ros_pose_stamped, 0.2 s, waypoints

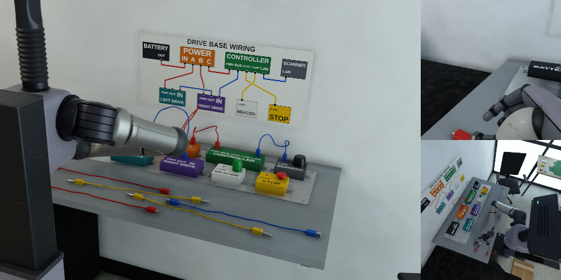R 342 157 53, -2 76 -65, 100 6 5, 10, tips 13 24 104, 13 55 105, 6 37 62, -8 34 55. Base. Camera -854 -758 735, 88 28 -38, 33 -94 5
pose: {position: {x: 0.3421, y: 0.1568, z: 0.0534}, orientation: {x: -0.615, y: -0.670, z: -0.300, w: 0.287}}
gripper: {position: 0.0096}
thumb: {thumb_x: 0.0131, thumb_y: 0.0237, thumb_z: 0.1039}
index: {index_x: 0.0132, index_y: 0.0550, index_z: 0.1049}
middle: {middle_x: 0.0055, middle_y: 0.0368, middle_z: 0.0618}
ring: {ring_x: -0.0084, ring_y: 0.0335, ring_z: 0.0554}
base: {forward: 0.0000, left: 0.0000, turn_left: 0.000}

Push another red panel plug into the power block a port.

pose: {position: {x: 0.3407, y: 0.1781, z: 0.0289}, orientation: {x: -0.619, y: -0.671, z: -0.299, w: 0.278}}
gripper: {position: 0.0130}
thumb: {thumb_x: 0.0130, thumb_y: 0.0212, thumb_z: 0.1040}
index: {index_x: 0.0130, index_y: 0.0573, index_z: 0.1050}
middle: {middle_x: 0.0055, middle_y: 0.0368, middle_z: 0.0629}
ring: {ring_x: -0.0084, ring_y: 0.0336, ring_z: 0.0560}
base: {forward: 0.0000, left: -0.0002, turn_left: 0.000}
